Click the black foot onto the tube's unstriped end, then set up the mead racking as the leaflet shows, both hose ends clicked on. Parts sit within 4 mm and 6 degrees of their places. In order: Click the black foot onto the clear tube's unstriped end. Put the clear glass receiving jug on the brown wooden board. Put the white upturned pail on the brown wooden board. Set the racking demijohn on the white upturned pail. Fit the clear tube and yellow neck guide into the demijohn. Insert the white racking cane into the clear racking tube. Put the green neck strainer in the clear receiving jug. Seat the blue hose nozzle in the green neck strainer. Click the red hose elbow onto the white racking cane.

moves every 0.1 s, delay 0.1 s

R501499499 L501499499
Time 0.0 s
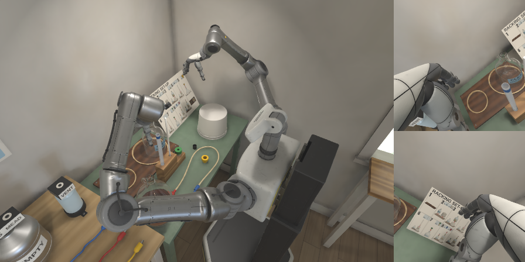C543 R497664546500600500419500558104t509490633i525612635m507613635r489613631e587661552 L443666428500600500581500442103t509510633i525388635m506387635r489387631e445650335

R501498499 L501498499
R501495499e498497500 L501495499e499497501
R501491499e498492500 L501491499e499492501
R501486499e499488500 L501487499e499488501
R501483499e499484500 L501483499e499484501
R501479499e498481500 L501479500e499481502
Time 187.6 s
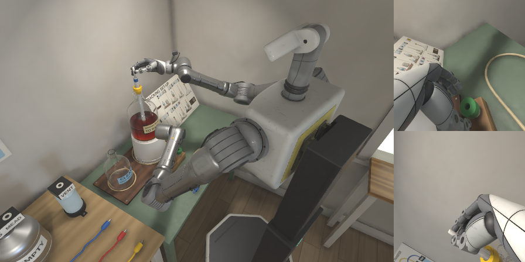C543 R430631501429500430430500571005t517538634i525559636m507560635r490572632e564669507 L474743485500600500468500405057t513485634i525412635m506412635r489412631e465692375

R509499506t500500499i500501500m500501500 L500514498500500500500t501497500i500505500m500505500r500505500
R517498513t500499500i500501500m500501500r500502500 L501504499t501497500i500505500r500505500
R524498520t499495500i500505500m500505500r500505500 Lt501497500i500505500m500504500r500505500
R527498522t499492501i500510500m500510500r500507500 L502499499t501497500i500505500m500504500r500505500
R525499521t498490500i500512500m499512500r499509500 Lt501496500i500505500m500504500r500505500
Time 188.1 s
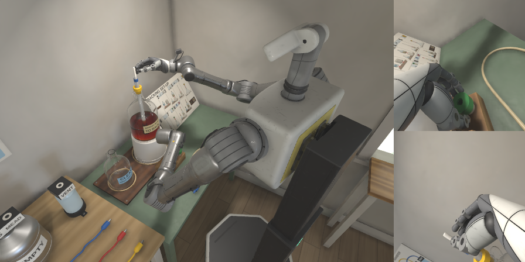C543 R436632506428500430430500572010t516536634i525562636m507562635r490574632e570669512 L474750485500600500468500405044t514480634i525420635m506419635r489420631e467693375

R521499517t498489500i500512500m499512500r499510499 Li500505500m500504500r500505500
R512499510i500509500m499509500 Lt501496500i500505500m500504500r500505500
Rm500505500r500503500 Lt500501500i500501500m500504500r500505500
Rt500499500r500499500 Lm500504500r500505500
Rr500498500 Lt501493499i499505499m501500500r500502500
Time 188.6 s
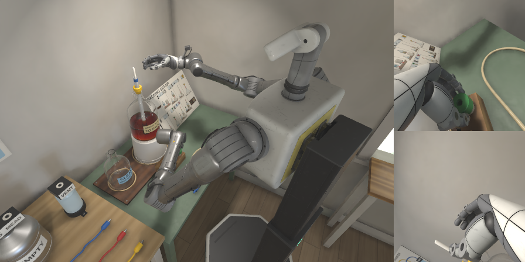C543 R444632514429500430430500571039t514523634i525578636m506578635r489586631e579667518 L474750485500600500468500405037t514478634i525425636m506425635r489428631e467694374

Rr500497500 Lt501484497i499509498m500501499r500501500
Lt501485497
Rr500497500 L501497500t501486498i499509498m500504499
Rr500497500 L501487500t501487498i499510498
Rr500497500 L501475500t501486498
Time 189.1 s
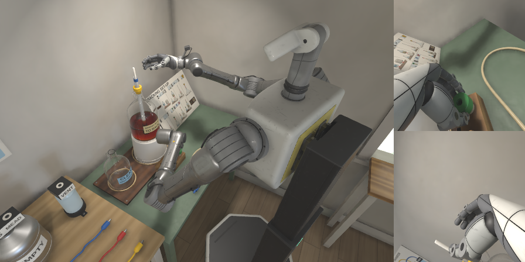C543 R444632514429500430430500571040t514523634i525578636m507579635r489582631e579667518 L474750485500600500468500405035t514476634i525425636m506425635r489430631e467694374

L501464500t501486497
L499457499t501485497e489491503
L493453495501500500500t501483496i498512497m500505498
L486453489502499499500t501482495
L476456482502498498500t501482496
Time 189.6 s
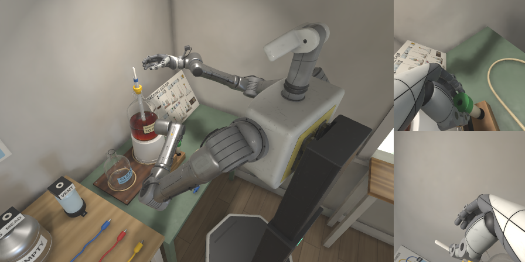C543 R444632514429500430430500571040t514523634i525578636m507579635r489579631e579667518 L473731484500600501468501405034t514476634i525426636m506425635r489430631e462690373

L469461478503497497500t501482496
L464466474502497497500t501482496i499513497
L463469472500498497500t501482496
L462473472498498497500t501482496
L460476471498498498500t501482496
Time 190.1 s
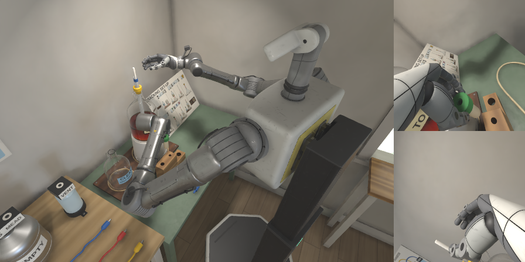C543 R444631514429500430430500571040t514523634i525578636m507579635r489579631e579667518 L457712473504600505472506404034t514475634i526426636m507425635r489430631e451679361

L459477472497499499500t501482496
L458477474497500499500t501482496
L457476477497500500500t501482496e485475492
L457475479498501501500t501482496
L456474481t501482496
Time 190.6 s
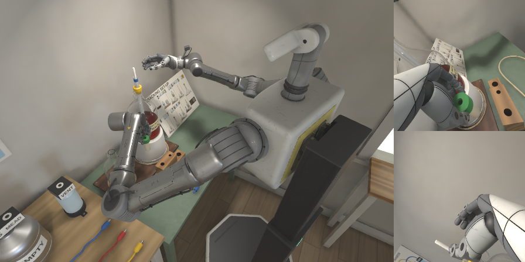C543 R443632514429500430430500571040t514523634i525578636m507579635r489579631e579667518 L435700458506600501474502403034t514475634i526426636m507425635r489430631e442666350

L456473483499502502500t501482496
L456473484499503503500t501482496
L457472485500502503500t502482496
L457473486500502503500t502482496
L460478486499502502500t502482496
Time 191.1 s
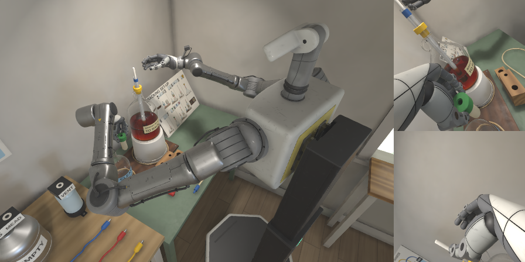C543 R443632514429500430430500571040t514523634i525578636m507579635r489579631e579667518 L411686449502600500470501405034t514475634i526426636m507425635r489430631e436653348

L473494490499502502500t502482496
L487509495t502482496
L497510499500500501500t502482496
L501503500t502482496
Lt502482496
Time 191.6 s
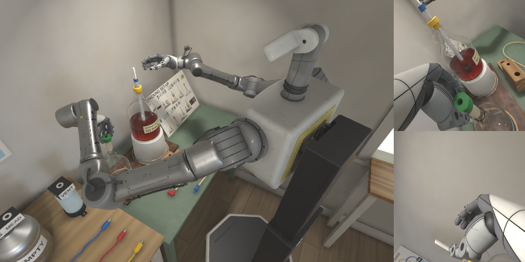C543 R443632514429500430430500571040t514523634i525578636m507579635r489579631e579667518 L398684445500600500468500405034t514475634i526426636m507425635r489430631e434649350

Lt502482496
Lt502482496
Lt502482496i497513496
L502499500t502482496
L503499500
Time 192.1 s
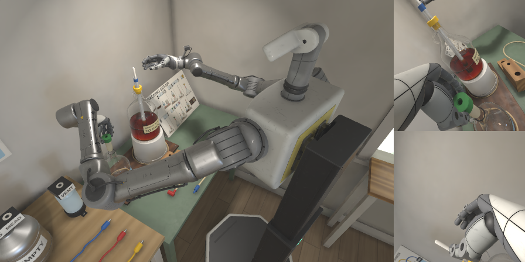C543 R443632514429500430430500571040t514523634i525578636m507579635r489579631e579667518 L398685445500600500468500405034t514476634i525426636m506425635r489430631e434649350

hold
Lt502482496m500505499
Lt502482496
Lt502482496
L501500499t502482496i499513497
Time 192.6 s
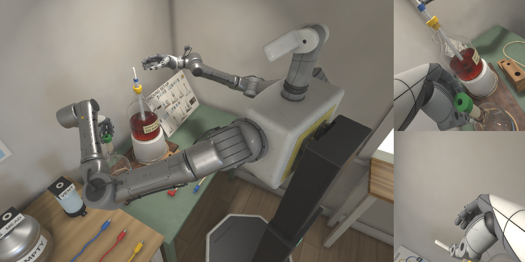C543 R443632514429500430430500571040t514523634i525578636m507579635r489579631e579667518 L398685445500600500468500405034t514476634i525426636m506425635r489430631e434649350

L502503498t502482496
L502506498t502482496
L502507499t502482496
L502508500t502482496
L501507500t502482496
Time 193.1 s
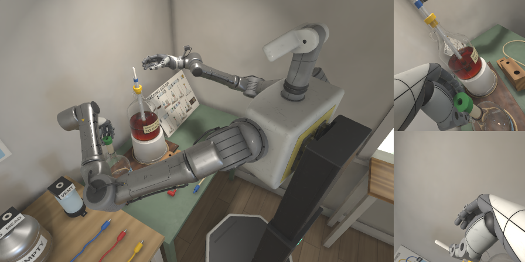C543 R443632514429500430430500571040t514523634i525578636m507579635r489579631e579667518 L398688445500600500468500405034t514475634i526426636m506425635r489430631e434650350

L501505500t502482496
Lt502482496
Lt502482496
L502498499t502482496
Lt502482496
Lt502482496
L502501500t502482496
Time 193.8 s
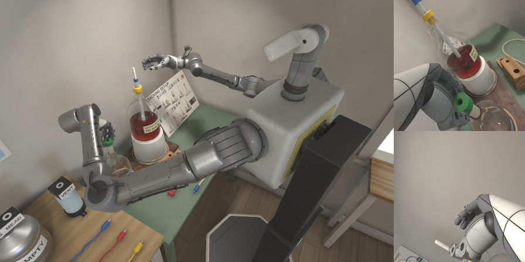C543 R443632514429500430430500571040t514523634i525578636m507579635r489579631e579667518 L398690445500600500468500405034t514475634i526426636m506425635r489430631e435651350

L501509500t502482496
L501519500t502482496
L501525500500500499500t502482496
L501527500t502482496
L501522500t502482496
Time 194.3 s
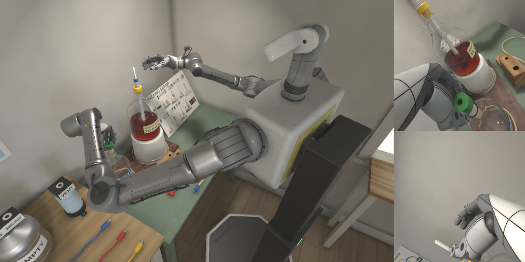C543 R443632514429500430430500571040t514523634i525578636m507579635r489579631e579667518 L398697445501600499468500405034t514475634i526426636m506425635r489430631e436655351

L502515500t502482496
L502507500t502482496
Lt502482496
L502500499499500500500t502482496
Lt502482496
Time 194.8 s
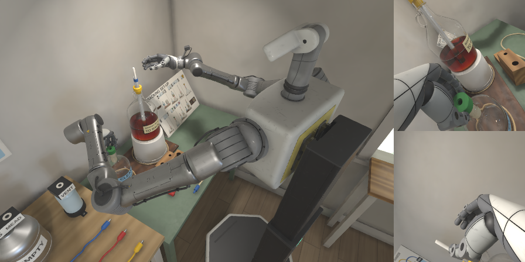C543 R444631514429500430430500571040t514523634i525578636m507579635r489579631e579667518 L398705445501600500468500405034t514475634i526426636m506425635r489430631e437658351

Lt502482496
Lt501487498i498510498m500504499
Lt500495499i499503499m500501499
Lt500501500i500499500m500499500
Lr500499500
Lt500501500m500499500r500498500
Li500499500m500499500
Lt500503500i500497500m500497500r500496500
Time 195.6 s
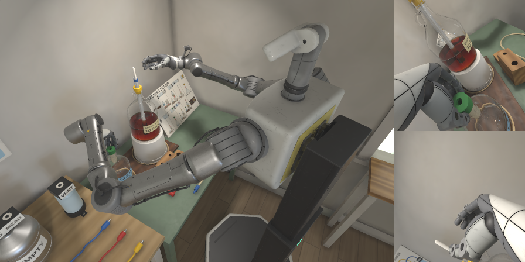C543 R443632514429500430430500571040t514523634i525578636m507579635r489579631e579667518 L398705445501600499468499405038t514478634i526424636m506423635r489429631e437658352

L501498500t499506499i500491499m500494500r500491500
Lt499505500i499493500r500489500
Lt500502500i499496500r500491500
hold
Li500501500
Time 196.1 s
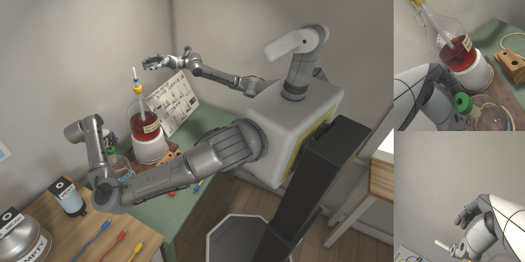C543 R443632514429500430430500571040t514523634i525578636m507579635r489579631e579667518 L397705445501600499468499405050t513483634i525416636m506417635r489417631e437658352

Lt500499500
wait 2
R504504493503498500500t500498500i500502500m500502500r500502500 L504489499t500497500i500503499m500502500r500503500
R505510486507495500500 L509480499500498500500t501491499i500506499
R507516478511492500500e510482516 L524481496498493499500t500499500i500502500m500501500r500501500
R509520472514490501500 L540489493497489499500t500495500i500502500m500502500r500501500
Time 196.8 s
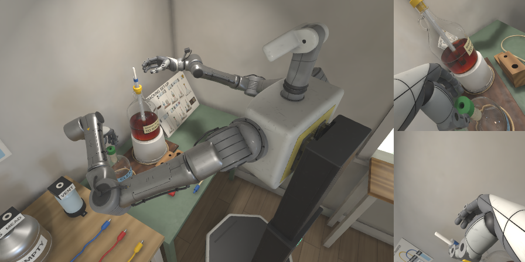C543 R444635510432505427427495568043t514521634i525580636m507580635r489581631e580666519 L400700444501600498470499405040t514477633i525421635m506419635r489419631e437656350

R510523469516489501500 L550497491496486499500t499503500i500499500m500501500
R509524469516488500500 L553503491496485498500t500502500i500499500
R508525470516488500500 L553507491496485498500
R508525470516488500500 L552509491496485498500
R508526470516488500500e494481506 L552513490497484498500
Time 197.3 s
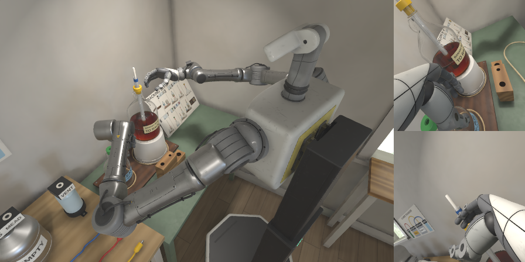C543 R448649494447526419415478548044t514521634i525580636m507581635r489581631e585653528 L426701439504600492496492400043t514479634i525420635m506420635r489419631e442660336

R508525469516488500500 L550516490498484499500e522528489
R508525467516488500500 L549522489498484500500
R508525467516488501500 L547526489499483500500
R507527468515488501500 L543531489500483501500
R506527469515488501500 L540534490501483503500
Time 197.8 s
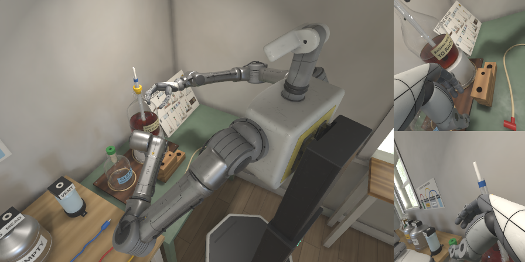C543 R452664478464548420408466521044t514521634i525580636m507581635r489581631e581650528 L451712434508599491526489404043t514479634i525419635m506420635r489419631e455674328

R505528470515488501500 L537538490502484504500
R505528470516488501500 L535541489503484504500
R505530470516488501500 L535541488502484504500
R504531471515488501500e481502490 L536540487502484504500
R503533472514488501500e481502489 L538538487502484504500
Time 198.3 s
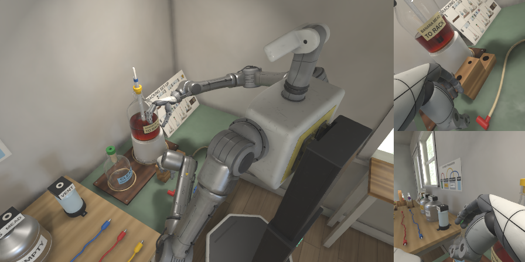C543 R455681462480569430408463490044t514521634i525580636m507581635r489581631e574654523 L469732428504600497555496416043t514479634i525419635m506420635r489419631e483694322

R503534472514487502500e480503488 L540536486501484503500
R504536474515487502500e480506486 L542533486500485502500
R505538475515488502500e482506486 L543531485500485502500
R507540475514488501500 L545528485500485502500
R507541476514487502500 L544525485500485501500
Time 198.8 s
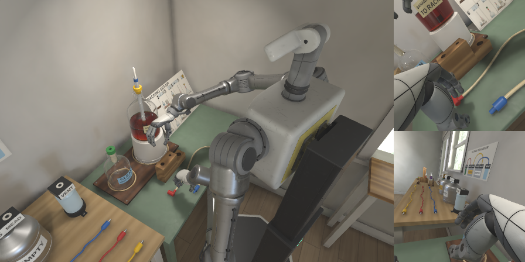C543 R457702449492585447415467460044t514521634i525580636m507581635r489581631e564656517 L491750421500600500577500436043t514479634i525419635m506420635r489419631e519703318

R507542477515487502500 L536519488500488500500
R507543477515488502500 L526514491499492500500
R508545477514488501500 L514507495499496500500
R508546477514487501500e482508478 L505502498500498500500
R508546478514487502500e482507477
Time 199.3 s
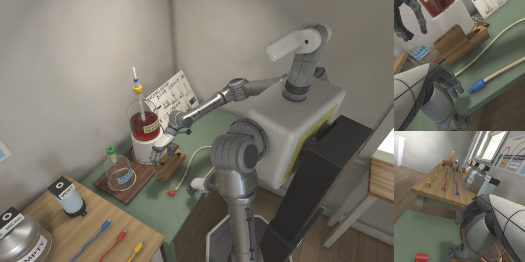C543 R461726437499595470428478434044t514521634i525580636m507581635r489581631e556661507 L505757416500600500586500449043t514479634i525419635m506420635r489419631e541702317

R509547479515487502500
R511548479515487502500
R510546479514488502500
R508538483511490502500
R507528488508492501500
